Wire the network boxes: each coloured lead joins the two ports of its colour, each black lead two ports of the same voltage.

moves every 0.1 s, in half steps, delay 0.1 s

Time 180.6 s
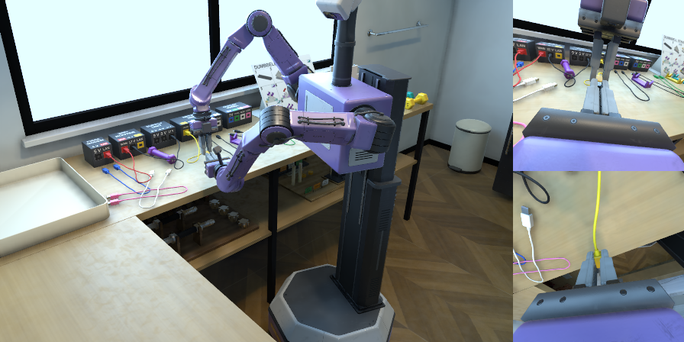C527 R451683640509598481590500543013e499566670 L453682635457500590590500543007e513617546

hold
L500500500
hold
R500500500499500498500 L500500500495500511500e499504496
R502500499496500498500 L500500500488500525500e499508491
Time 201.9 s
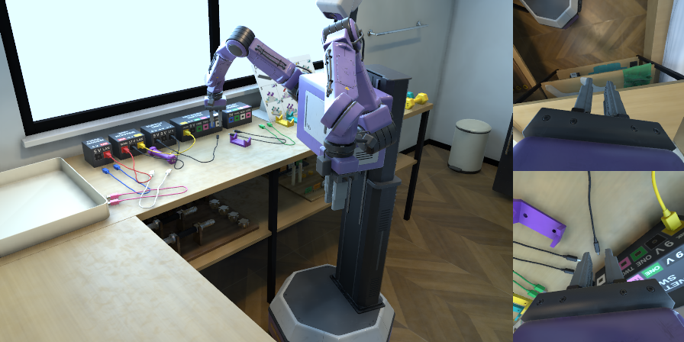C527 R451689732499600505400500491026e483583670 L545638474500600500535500406024e555559553

hold
hold
hold
hold
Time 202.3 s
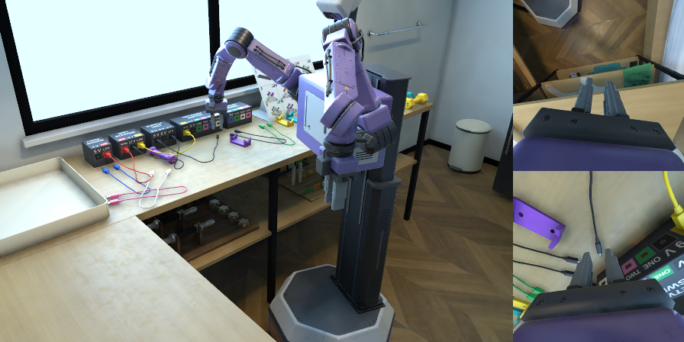C527 R452692733499600505400500492026e482584672 L545638474500600500535500406024e555559553

R500512500
R499526498
R499542498
R499550498
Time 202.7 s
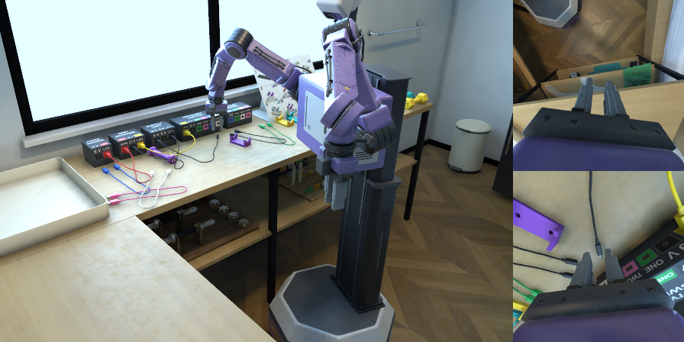C527 R452694732500600505400500492026e481585672 L545638474500600500535500406024e555559553

R498548501500502500500
R500540500
R500524500
R502510499
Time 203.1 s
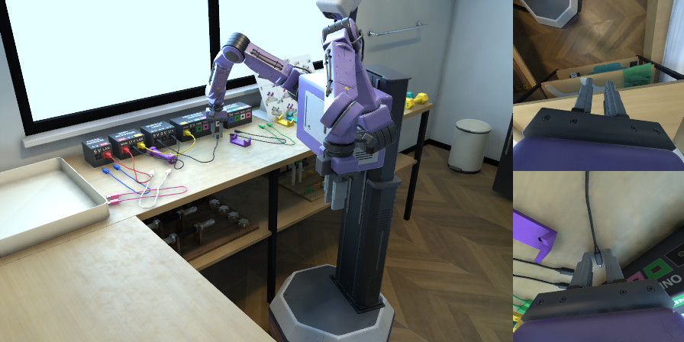C527 R452702733500600505400500493026e479589675 L545638474500600500535500406024e555559553

hold
hold
hold
R500500500500500500474
hold
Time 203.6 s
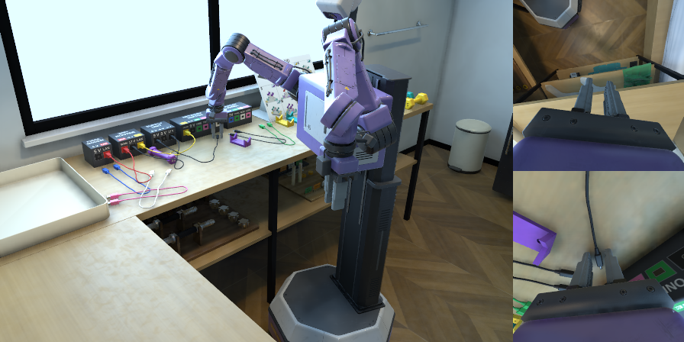C527 R452703732500600505400500493026e479590675 L545638474500600500535500406024e555559553

hold
hold
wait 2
R500482500
R500460500
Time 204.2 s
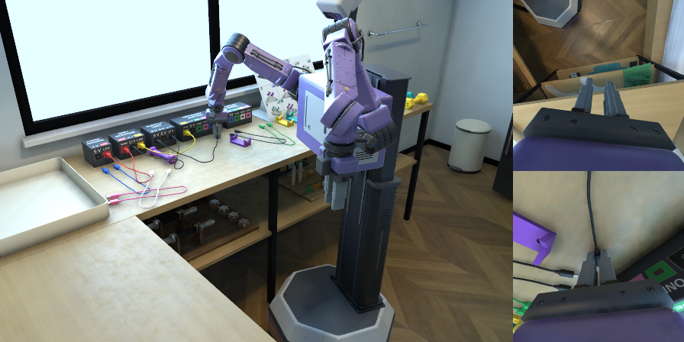C527 R452703732500600505400500493011e479590675 L545638474500600500535500406024e555559553

R500424500e519464471
R502396499
R500374500
R502368499
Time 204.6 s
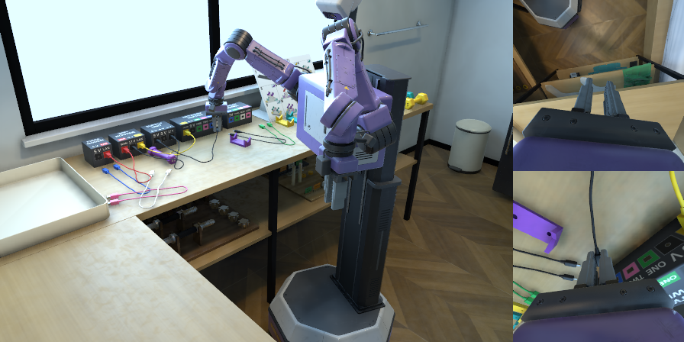C527 R452692733499600505400500493011e482584671 L545638474500600500535500406024e555559553

R502366499
R502366499e543454467
R499364498499498498500e542458470
R494372494499494498500e538464475
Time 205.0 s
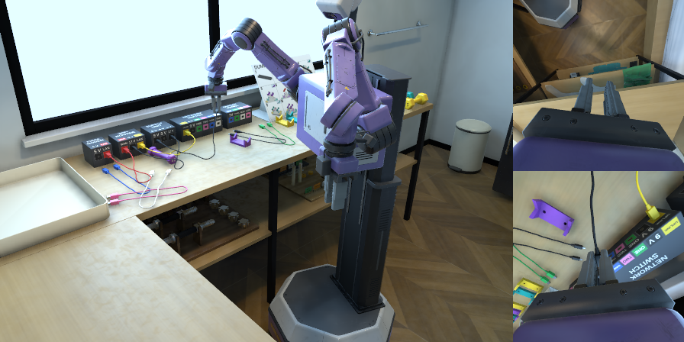C527 R452669732499600505400500493011e490574666 L545638474500600500535500406024e555559553

R475410483500476500500
R457462471500458500500
R444530462500446500500
R440580460499444498500
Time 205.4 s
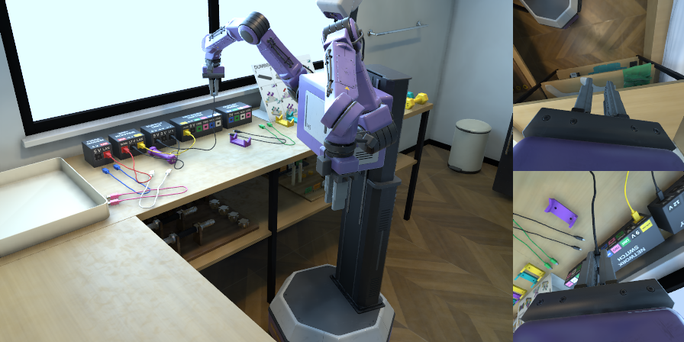C527 R449651730499600505402500481011e495569662 L545638474500600500535500406024e555559553

R441610462500446500500
R445618464500448500500e454546514
R450618468499454503500e454550514
R459618474498462501500
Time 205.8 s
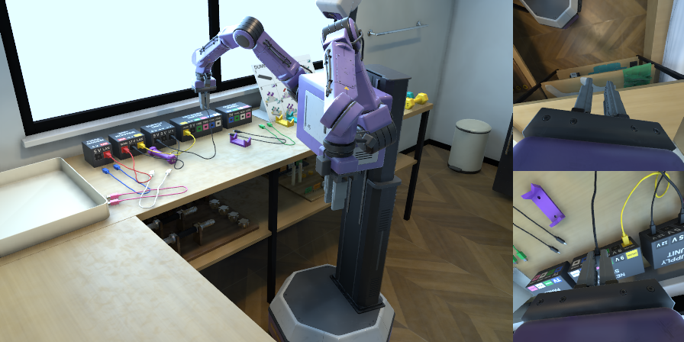C527 R438667723498600504414501450011e489575664 L545638474500600500535500406024e555559553

R471612485501474502500
R480602499
R484576513501496502500
R483544521
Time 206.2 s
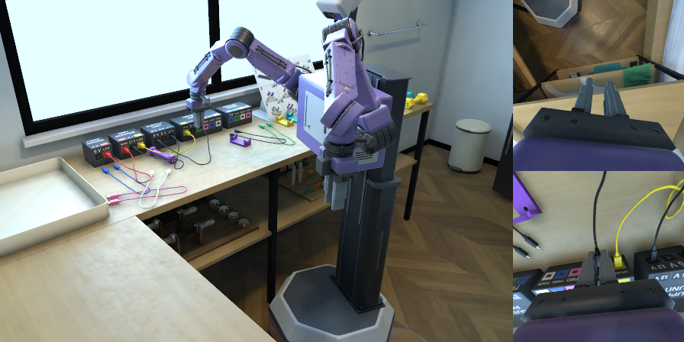C527 R433687719497600504424501435011e482584667 L545638474500600500535500406024e555559553

R486518519
hold
hold
hold
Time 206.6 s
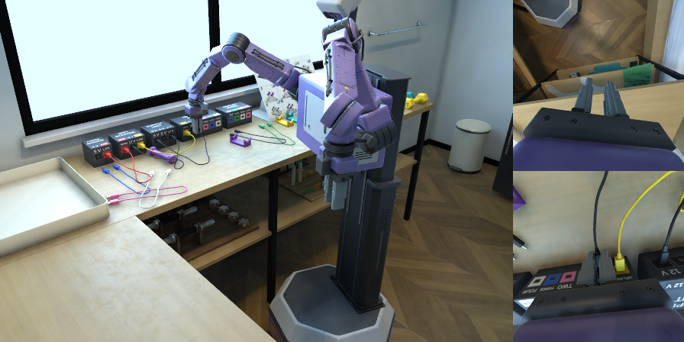C527 R430693722497600504424500435011e479589671 L545638474500600500535500406024e555559553

R497500502
R491500508497500499500
R484502515500500500500
R481502522
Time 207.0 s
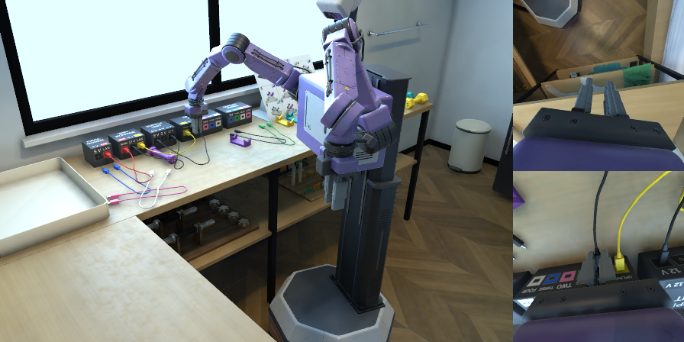C527 R429693723497600504424500435011e479589672 L545638474500600500535500406024e555559553

R479502523504500502500
R479500526
R481500522503500505500
hold
